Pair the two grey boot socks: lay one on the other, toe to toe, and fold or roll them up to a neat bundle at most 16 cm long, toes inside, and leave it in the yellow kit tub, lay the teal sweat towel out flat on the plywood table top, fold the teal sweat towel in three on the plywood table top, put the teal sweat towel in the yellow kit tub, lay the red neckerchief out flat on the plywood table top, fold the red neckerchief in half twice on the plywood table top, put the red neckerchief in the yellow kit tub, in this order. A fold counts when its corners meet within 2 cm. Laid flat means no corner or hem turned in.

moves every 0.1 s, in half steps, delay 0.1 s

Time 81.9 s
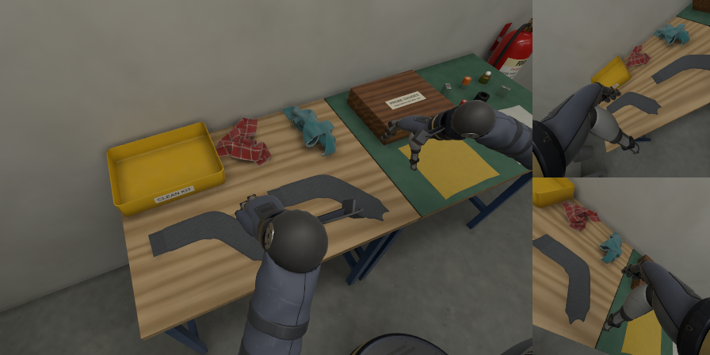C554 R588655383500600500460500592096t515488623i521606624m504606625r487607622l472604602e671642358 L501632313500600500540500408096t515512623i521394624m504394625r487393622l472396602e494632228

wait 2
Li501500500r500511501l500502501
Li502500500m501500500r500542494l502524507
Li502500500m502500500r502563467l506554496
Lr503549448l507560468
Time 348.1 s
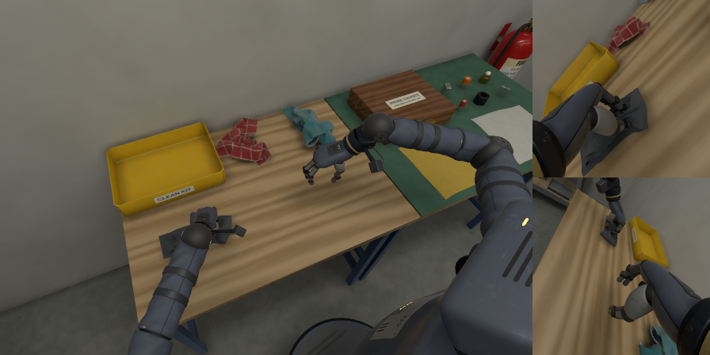C554 R540681379497600500400497499051t515514625i523579626m506580625r490540566l479539560e643651376 L458711354499600506511506401005t514469626i523449626m507448626r490457556l478458551e442660249

hold
L500498500
L502494500499500506500
L502486500499500512500
L504474501498500522500
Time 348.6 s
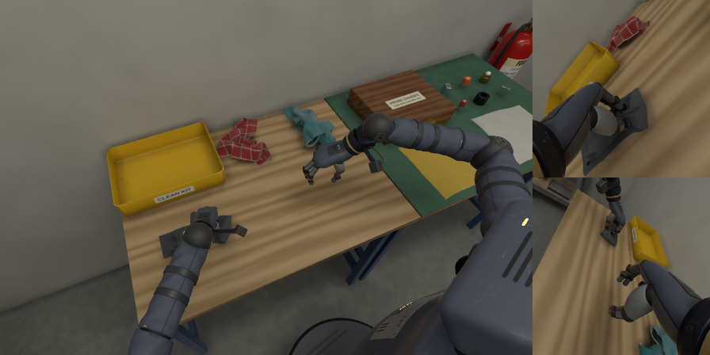C554 R540681379497600500400497499051t515514625i523579626m506580625r490540566l479539560e643651376 L458710354495600505511506401005t514469626i523449626m507448626r490457556l478458551e442660250

L506466500496500530500
L512464501495500534500
L517468504495500536500
L527476507496500538500
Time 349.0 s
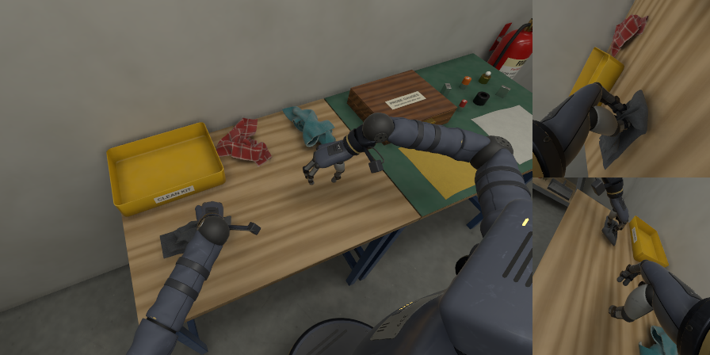C554 R540681379497600500400497499051t515514625i523579626m506580625r490540566l479539560e643651376 L459703354472596502510505401005t514469626i523449626m507448626r490457556l478458551e443657255

L537486509497500536500e514496551
L541496510496500530500e516498551
L541504510497500520500
L535516509499500504500
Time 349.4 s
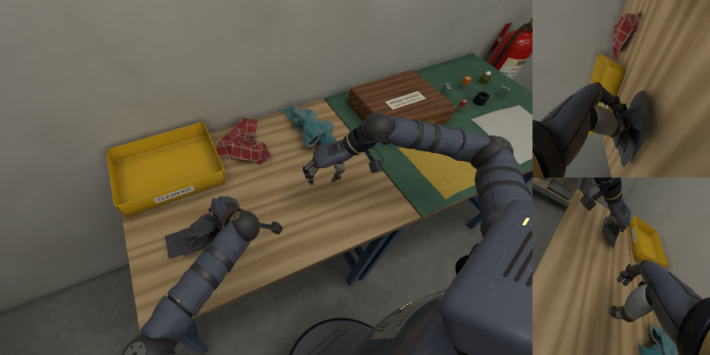C554 R540681379497600500400497499051t515514625i523579626m506580625r490540566l479539560e643651376 L467701356452588500508505400005t514469626i523449626m507448626r490457556l478458551e446657265

L527526507501500490500
L517528504501500480500
L510524502503500472500
L500520500504500468500
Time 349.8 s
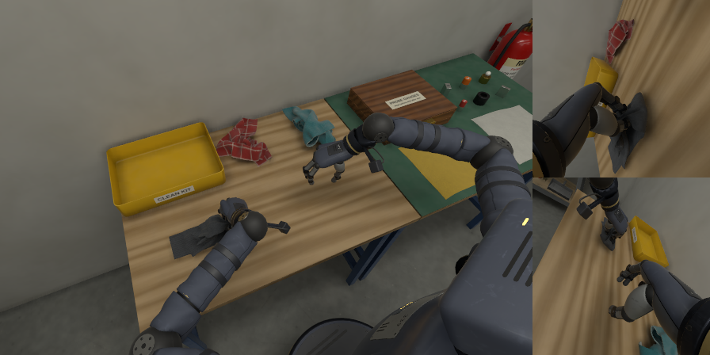C554 R540681379497600500400497499051t515514625i523579626m506580625r490540566l479539560e643651376 L471707358463593501509505401005t514469626i523449626m507448626r490457556l478458551e447661265

L492518498505500464500
L486514497505500464500
L486512497505500466500
L490508499503500474500
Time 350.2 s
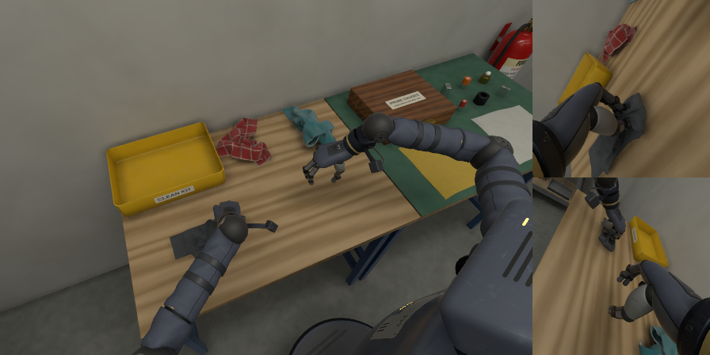C554 R540681379497600500400497499051t515514625i523579626m506580625r490540566l479539560e643651376 L470710357488599504510505401005t514469626i523449626m507448626r490457556l478458551e445663257

L494506500502500484500
L498504500502500492500
hold
hold
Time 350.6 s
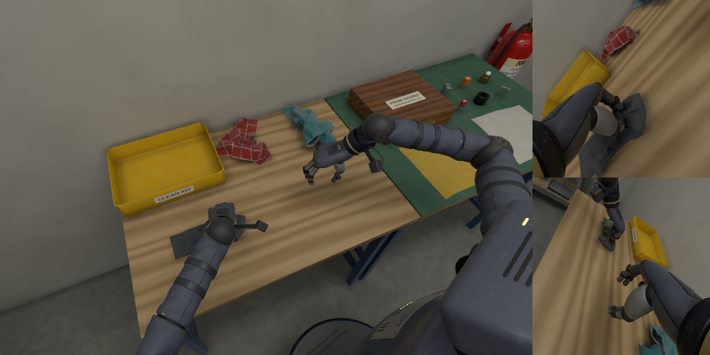C554 R540681379497600500400497499051t515514625i523579626m506580625r490540566l479539560e643651376 L470711357496600505511506401005t514469626i523449626m507448626r490457556l478458551e445663255

hold
Lt502483495i499507498m499507496l500500501
Lt501495498i501494501m500495499r500500503
Lt501509499i501482501m500483500r500504506l501502504
Lt500514499i500476499m499479499r500504507l501502507
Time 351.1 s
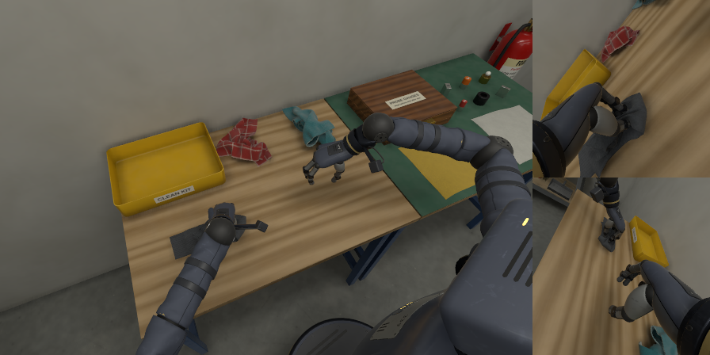C554 R540681379497600500400497499051t515514625i523579626m506580625r490540566l479539560e643651376 L470711357496600505511506401013t515469625i524442628m507441626r490458559l478459553e445663255

Lt500515499i499480497m499482499r500501506l501502506
Lt500508500i499489498
Li500497500m500497500r500500502l500500502
Lr500500501
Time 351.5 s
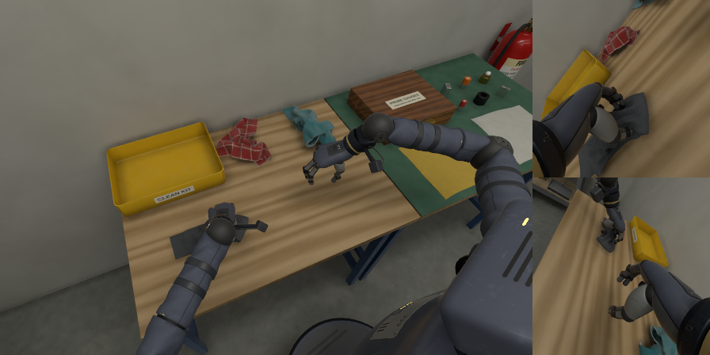C554 R540681379497600500400497499051t515514625i523579626m506580625r490540566l479539560e643651376 L470711357496600505511506401045t515484625i524423626m506424625r490460565l478461559e445663255

Lt500499500r500500501
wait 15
L500494500
L500484500e496486501
L497470497
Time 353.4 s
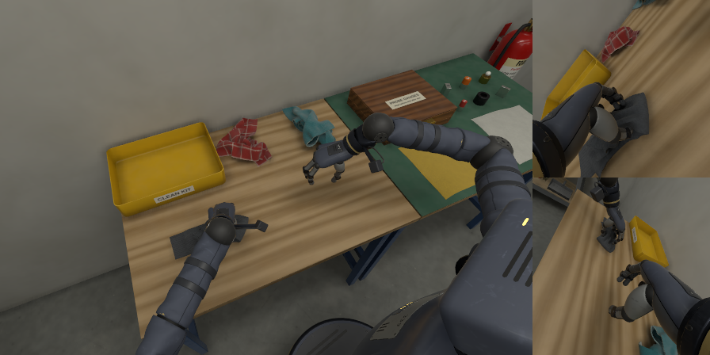C554 R540681379497600500400497499051t515514625i523579626m506580625r490540566l479539560e643651376 L470710357496600505511506401044t515483624i524424626m506424625r490460566l478461560e444662256

L491456494500498498500
L478452482499494496500t500503500i500497500m500497500
L458460469500490494500
L443470455500486492500
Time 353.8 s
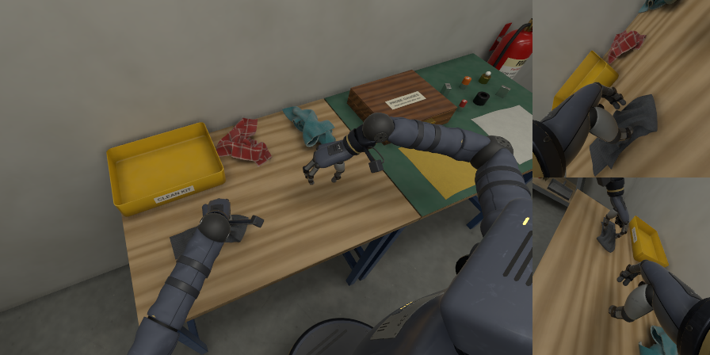C554 R540681379497600500400497499051t515514625i523579626m506580625r490540566l479539560e643651376 L465701354498600505515505401048t515485624i524421626m506422625r490460566l478461560e442658251

L433476446501482490500
L428480442501480488500
L426482442501480488500
L428482442499480487500e494474433
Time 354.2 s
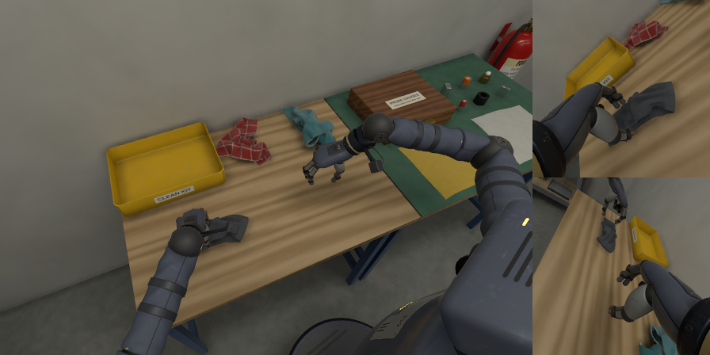C554 R540681379497600500400497499051t515514625i523579626m506580625r490540566l479539560e643651376 L450696342505600506529505404050t515485624i524421626m506421625r490460566l478461560e440654236

L431482445499482489500e497470439
L441484454500486492500e500478451
L459488467500488494500
L476494481
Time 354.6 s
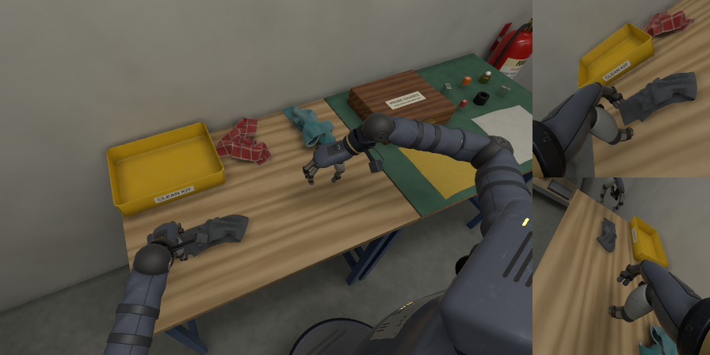C554 R540681379497600500400497499051t515514625i523579626m506580625r490540566l479539560e643651376 L439693332511599507540502408050t515485624i524421626m506421625r490460566l478461560e440649226

hold
L498500500500500500500
hold
hold
L498504510
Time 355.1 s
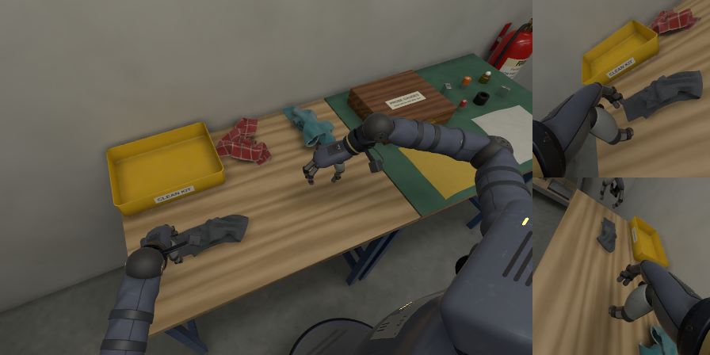C554 R540681379497600500400497499051t515514625i523579626m506580625r490540566l479539560e643651376 L437693331512599507541502409050t515485624i524421626m506421625r490460566l478461560e440649225

L495510521500500502500
L489520536
L484530546499502504500
L484538547499502506500
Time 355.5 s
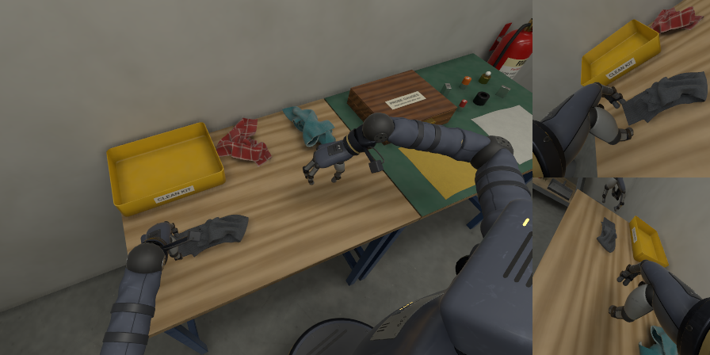C554 R540681379497600500400497499051t515514625i523579626m506580625r490540566l479539560e643651376 L435696337511599507541502409050t515485624i524421626m506421625r490460566l478461560e440652232

L485540544499502506500
L490534532
L493524519499500504500
L496510509
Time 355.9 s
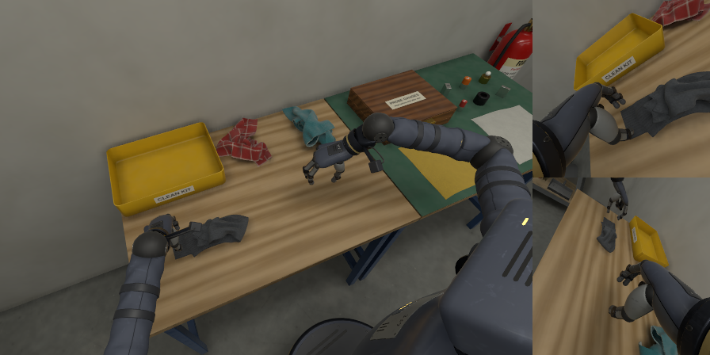C554 R540681379497600500400497499051t515514625i523579626m506580625r490540566l479539560e643651376 L432704345508600505539502408050t515485624i524421626m506421625r490460566l478461560e440655240

L499502504
hold
hold
L500510498
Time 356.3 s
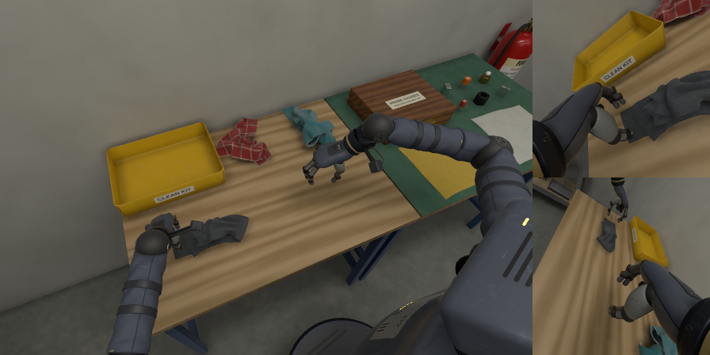C554 R540681379497600500400497499051t515514625i523579626m506580625r490540566l479539560e643651376 L432704346507600505539502408050t515485624i524421626m506421625r490460566l478461560e440656240

L500522498
L500538498
L500548500
L500542500
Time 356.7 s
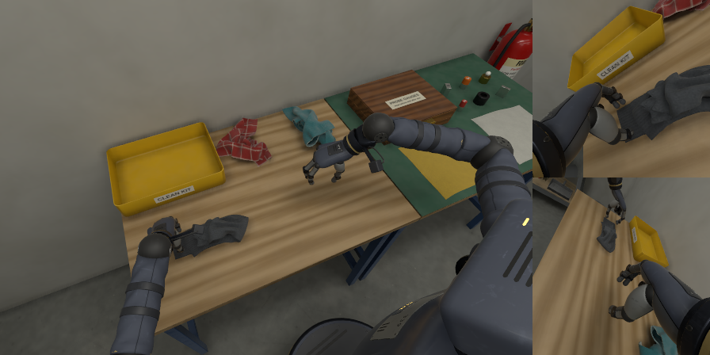C554 R540681379497600500400497499051t515514625i523579626m506580625r490540566l479539560e643651376 L432712345507600505540502408050t515485624i524421626m506421625r490460566l478461560e441658240

L500530500
L500514500
hold
hold
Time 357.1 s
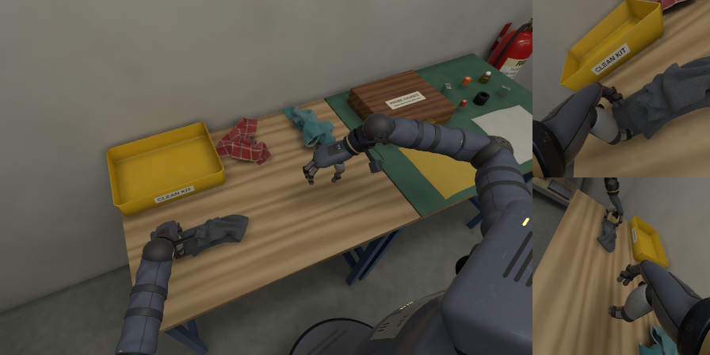C554 R540681379497600500400497499051t515514625i523579626m506580625r490540566l479539560e643651376 L432715345507600505540502408050t515485624i524421626m506421625r490460566l478461560e442660240

Lt500494500i500505500m500505500
hold
Li500506500m500505500
Lt500495500i500506500m500505500
Li500506500m500505500
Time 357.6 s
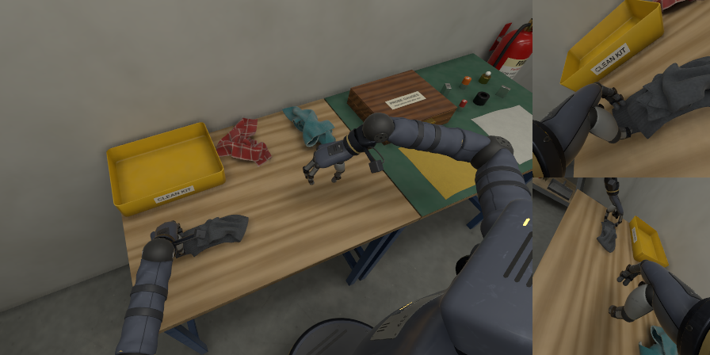C554 R540681379497600500400497499051t515514625i523579626m506580625r490540566l479539560e643651376 L432715345507600505540502408039t515481624i524427626m506426625r490460566l478461560e442660240

Lt500496500i500506500m500505500
Lt500495500i500506500m500505500
Lt500495500i500506500m500505500
Lt500495500i500506500m500505500
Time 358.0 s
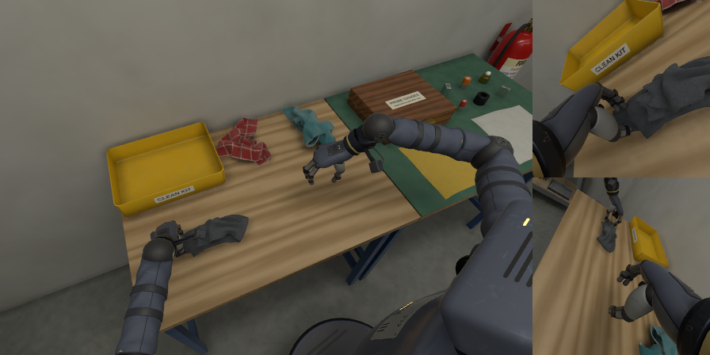C554 R540681379497600500400497499051t515514625i523579626m506580625r490540566l479539560e643651376 L432715345507600505540502408028t515477625i524434626m506433625r490460566l478461560e442660240

Lt500495500i500507500m500505500
Lt500494499i500507499m500505500
Lt500494499i499507499m500505500
Lt500495500i499506500m500505500
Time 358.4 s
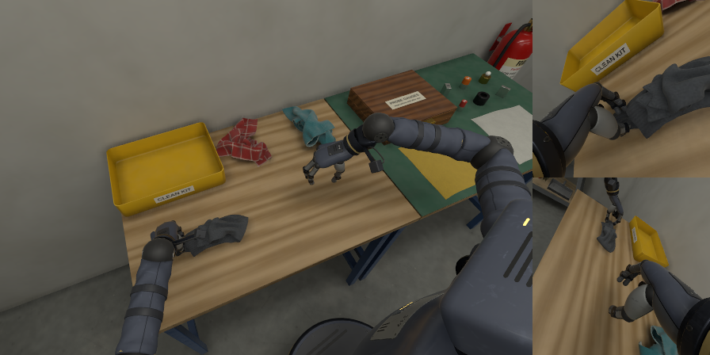C554 R540681379497600500400497499051t515514625i523579626m506580625r490540566l479539560e643651376 L432715345507600505540502408015t515471624i524443625m506439625r490460566l478461560e442660240

L500502500t500496500i500505500m500505500
Lt500496500i500506500m500504500
Lt500495500i500506499m500505500
Lt500495500i500506499m500504500
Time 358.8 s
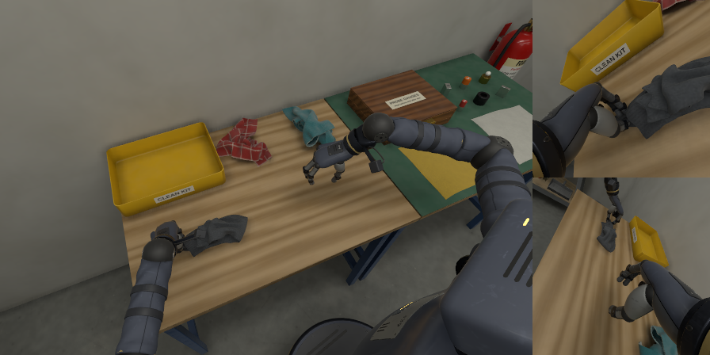C554 R540681379497600500400497499051t515514625i523579626m506580625r490540566l479539560e643651376 L432715346507600505540502408005t515467624i524448626m506445625r490460566l478461560e442660240

Lt500494500m500505500
Lt500492499m500505500
Lt500497499m500506499
Lt500492498i498503499m500502499
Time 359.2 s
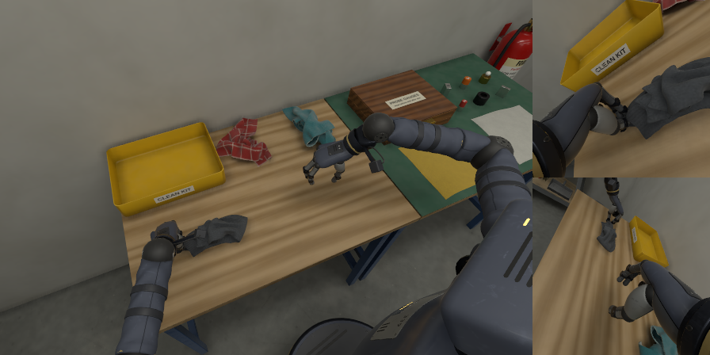C554 R540681379497600500400497499051t515514625i523579626m506580625r490540566l479539560e643651376 L432715346507600505540502408001t515466626i525452625m506449626r490460566l478461560e442660241

Lt501485496i497506498m500504497r500500498l501500498
Lt501480494i497508497m499506496r500500497
Lt501479493m499507496r500500497l501500497
Lr500500497
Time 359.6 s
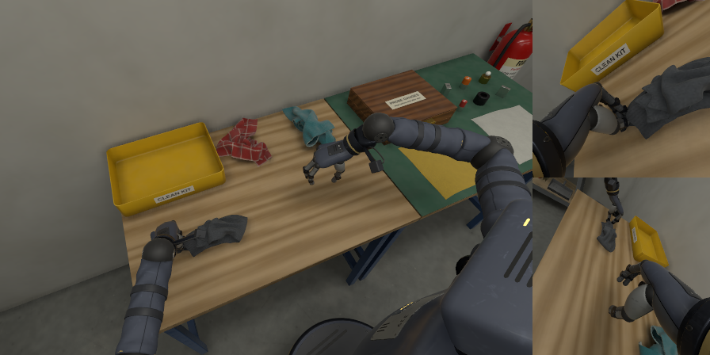C554 R540681379497600500400497499051t515514625i523579626m506580625r490540566l479539560e643651376 L432715345507600505540502408000t515465625i525451625m506449625r490460563l479461557e442660240

Lr500500497l500500498
Lr500500497l500500498
Lr500500497l500500498
Ll500499498
Lr500499497l500499498
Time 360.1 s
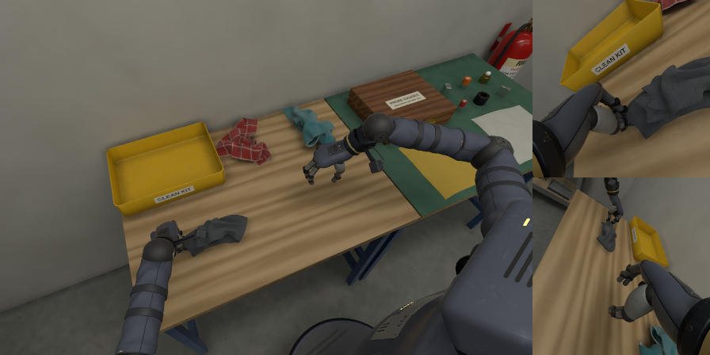C554 R540681379497600500400497499051t515514625i523579626m506580625r490540566l479539560e643651376 L432715345507600505540502408000t515465625i525451625m506449625r490460559l479460554e442660240

Ll500499498
Ll500499498
Lr499499499
Ll500499499
Lr500499499
Lr500498499
hold
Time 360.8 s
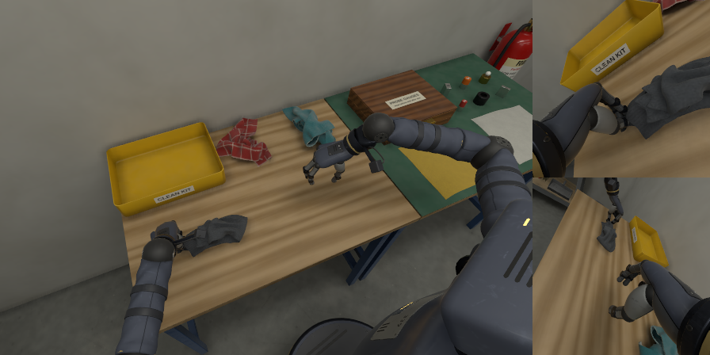C554 R540681379497600500400497499051t515514625i523579626m506580625r490540566l479539560e643651376 L432715345507600505540502408000t515465625i525451625m506449625r490457556l478458551e442660240

hold
hold
L500506500
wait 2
R501500502500502502500 L502492500499500504500
R503500505500504502500 L508476502495500511500
R509498506500506502500 L517456506493500521500
R513496507501506504500 L524442510491500529500e496476526
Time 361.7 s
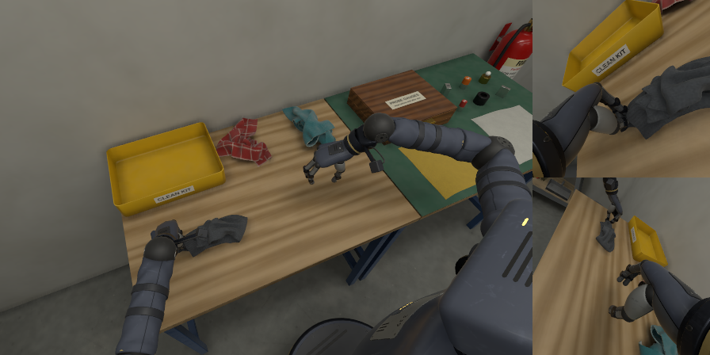C554 R540681380496600500400496501051t515514625i523579626m506580625r490540566l479539560e644651375 L433712346501600503539502408000t515464625i525452625m506449625r490457556l478458551e441659242

R515496506501506504500 L529442509487500534500t502482494e497474536
R513498507501508504500 L531450510487500536500
R511498507501508502500 L532460512485500535500
R509498506500506502500 L532466512485500535500
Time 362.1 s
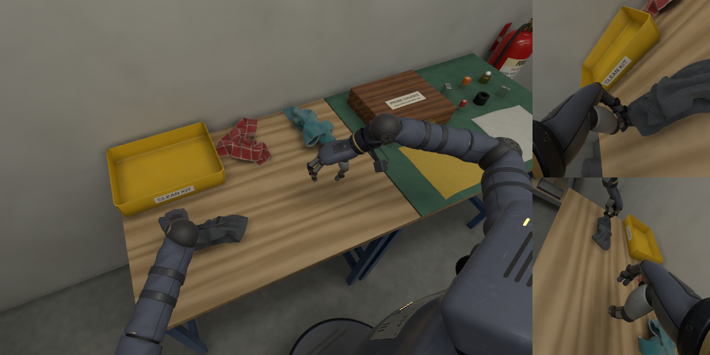C554 R543681382493600501400493507051t515514625i523579626m506580625r490540566l479539560e648650373 L438701347477597494539504408000t515463625i525452625m506449625r490457556l478458551e441654250

R511498507499506504500 L536470513485500535500
R513498507501508504500 L540474514485500535500
R513498507501508502500 L544478513485500535500
R513498507501506502500 L546480514485500535500
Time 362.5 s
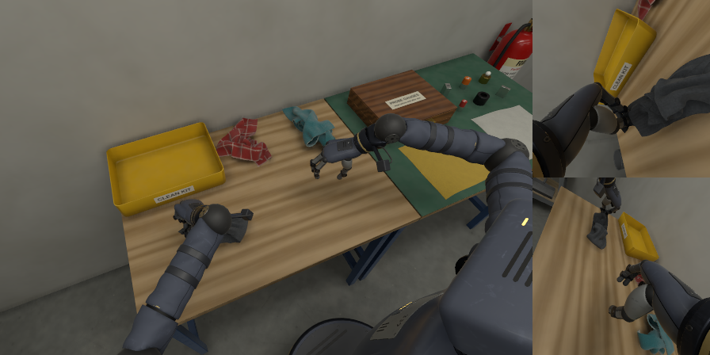C554 R545680383491600502401491512051t515514625i523579626m506580625r490540566l479539560e652650372 L445694350453587484538504407000t515463625i525452625m506449625r490457556l478458551e444653263

R513498507501508504500 L553486518485500535500e530486578
R516496508500510506500 L562494522485500535500e540494585
R520496511500512506500 L570508524486500530500e547506582
R522496512500512506500 L573526523488500522500e553518575
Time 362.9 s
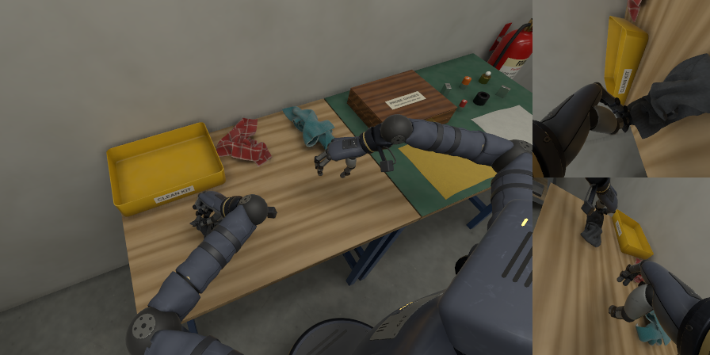C554 R548679385487599503403487518051t515514625i523579626m506580625r490540566l479539560e657649369 L456691354432570476537503407000t515463625i525452625m506449625r490457556l478458551e452652280

R518496511500512506500 L561546520492500515500e547524557
R514496510501510504500 L546558516496500507500
R511498507501506502500 L527552509499500504500
R505500503500504502500 L516536504
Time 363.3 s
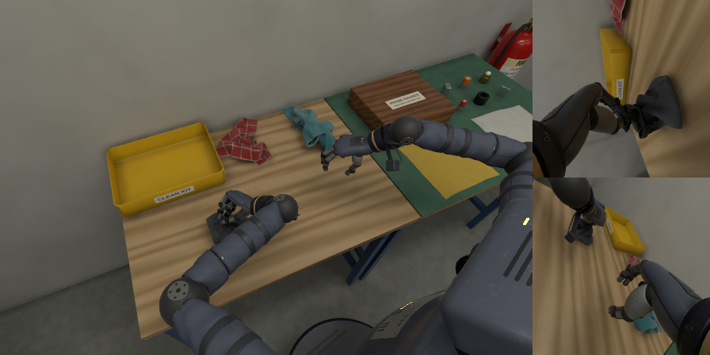C554 R552679387484599505405483526051t515514625i523579626m506580625r490540566l479539560e661648367 L468701358426561472537502407000t515463625i525452625m506449625r490457556l478458551e460658289

R502500500 L506518501
hold
hold
hold
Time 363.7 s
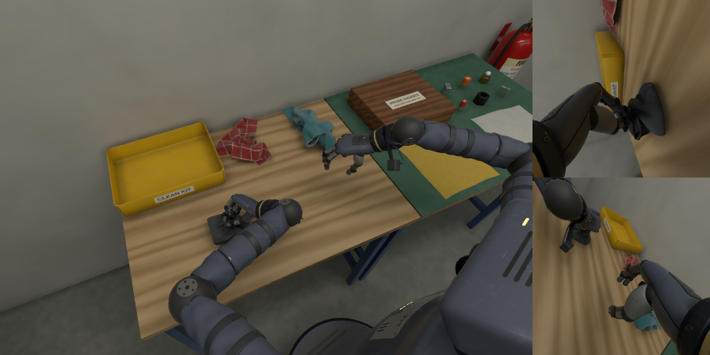C554 R552679388483598504405483527051t515514625i523579626m506580625r490540566l479539560e661648366 L469704358426561472537502407000t514463625i525452625m506449625r490457556l478458551e461659289

L502500500499500504500
L504500501496500507500
L506500501495500513500
L507500504493500519500
